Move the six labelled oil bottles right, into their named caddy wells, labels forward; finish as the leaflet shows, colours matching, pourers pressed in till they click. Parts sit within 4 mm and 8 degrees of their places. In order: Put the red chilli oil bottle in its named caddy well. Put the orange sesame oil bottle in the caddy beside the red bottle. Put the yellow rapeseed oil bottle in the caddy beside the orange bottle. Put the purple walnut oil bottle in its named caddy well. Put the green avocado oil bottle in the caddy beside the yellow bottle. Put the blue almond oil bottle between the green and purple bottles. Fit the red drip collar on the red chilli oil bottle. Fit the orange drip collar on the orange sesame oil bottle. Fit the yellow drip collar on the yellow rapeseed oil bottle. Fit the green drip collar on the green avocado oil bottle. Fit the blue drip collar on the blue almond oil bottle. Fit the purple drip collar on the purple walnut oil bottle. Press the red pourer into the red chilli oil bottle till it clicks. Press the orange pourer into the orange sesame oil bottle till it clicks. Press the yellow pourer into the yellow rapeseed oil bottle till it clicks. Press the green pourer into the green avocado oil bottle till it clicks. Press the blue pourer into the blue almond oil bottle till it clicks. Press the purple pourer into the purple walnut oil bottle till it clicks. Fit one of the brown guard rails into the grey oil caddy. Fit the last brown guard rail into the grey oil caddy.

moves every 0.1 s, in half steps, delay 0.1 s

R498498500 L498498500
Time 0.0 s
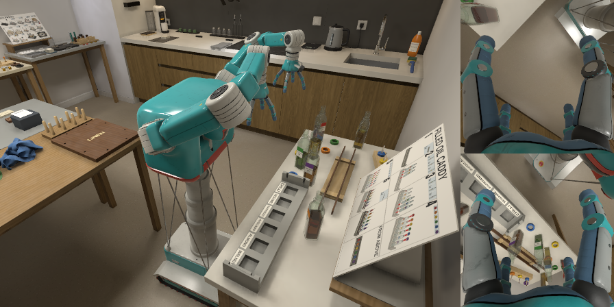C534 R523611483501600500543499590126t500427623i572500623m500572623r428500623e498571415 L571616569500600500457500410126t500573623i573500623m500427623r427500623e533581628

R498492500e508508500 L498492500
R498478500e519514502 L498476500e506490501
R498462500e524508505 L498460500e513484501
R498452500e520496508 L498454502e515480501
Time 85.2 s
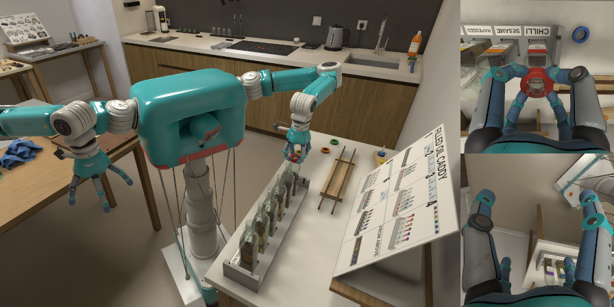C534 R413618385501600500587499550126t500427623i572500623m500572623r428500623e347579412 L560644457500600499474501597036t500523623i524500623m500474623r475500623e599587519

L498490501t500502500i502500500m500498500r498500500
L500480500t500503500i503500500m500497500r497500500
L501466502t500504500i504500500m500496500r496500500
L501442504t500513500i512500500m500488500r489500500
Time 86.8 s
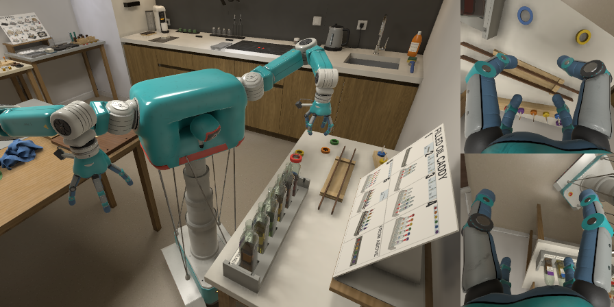C534 R413618385501600500587499550126t500427623i572500623m500572623r428500623e347579412 L592640500500600499429501571072t500543623i542500623m500458623r458500623e583575573

L558578577500460500500
L556580575500462500500e482498522
L556580575500462500500
L559580576500466500500
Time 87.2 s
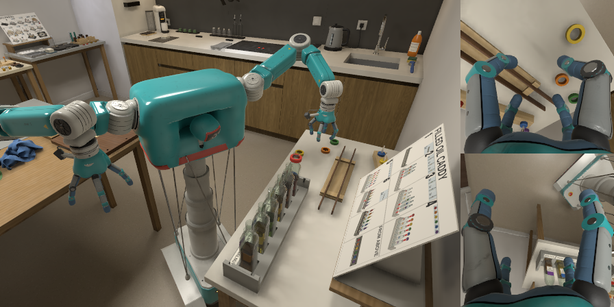C534 R413618385501600500587499550126t500427623i572500623m500572623r428500623e347579412 L604658517500600499412500547072t500543623i542500623m500458623r458500623e579574578

L558582577502472499500
L551574569502480499500
L545562559500488500500
L531544542
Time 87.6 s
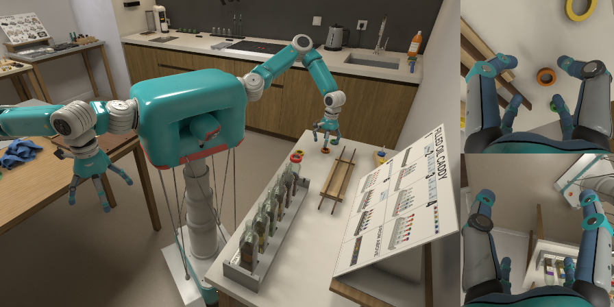C534 R413618385501600500587499550126t500427623i572500623m500572623r428500623e347579412 L616675532500600500404500530072t500543623i542500623m500458623r458500623e581576576

L519526526
L507510512
hold
hold
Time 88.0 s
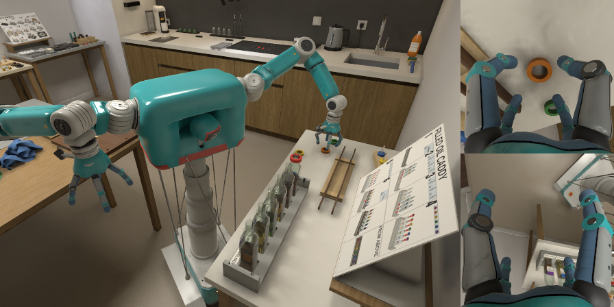C534 R413618385501600500587499550126t500427623i572500623m500572623r428500623e347579412 L620680537500600500404500529072t500543623i542500623m500458623r458500623e583577575

hold
L501504504t500495500i495500500m500505500r505500500
L501514507
L501530507500498500500t500495500i495500500m500505500r505500500
L501540504t500495500i495500500m500505500r505500500
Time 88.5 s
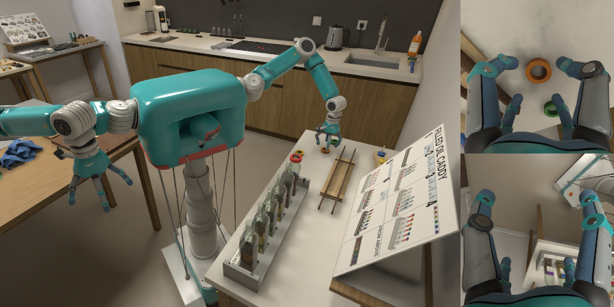C534 R413618385501600500587499550126t500427623i572500623m500572623r428500623e347579412 L620683538500600500404500529064t500539623i539500623m500461623r461500623e584578574

L501534502t500495500i495500500m500505500r505500500
L498522501t500495500i495500500m500505500r505500500
L500508500t500495500i495500500m500505500r505500500
Lt500495500i495500500m500505500r505500500
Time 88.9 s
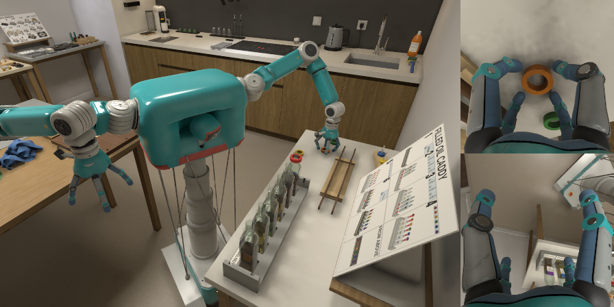C534 R413618385501600500587499550126t500427623i572500623m500572623r428500623e347579412 L620690538500600500404500528054t500533623i534500623m500466623r466500623e586581571

L500498500t500495500i495500500m500505500r505500500
Lt500495500i495500500m500505500r505500500
Lt500495500i495500500m500505500r505500500
Lt500495500i495500500m500505500r505500500
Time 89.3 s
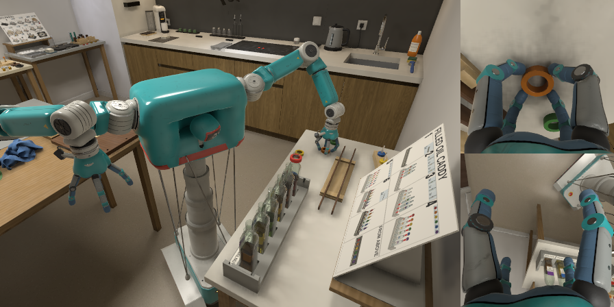C534 R413618385501600500587499550126t500427623i572500623m500572623r428500623e347579412 L620690538500600500404500528042t500527623i528500623m500472623r472500623e586581571

Lt500495500i495500500m500505500r505500500
Lt500500499i495500500m500501500r501500500
L500496500t500496498i495500498m500506498r506500498
L500484500t500492496i489500495m500512495r512500495
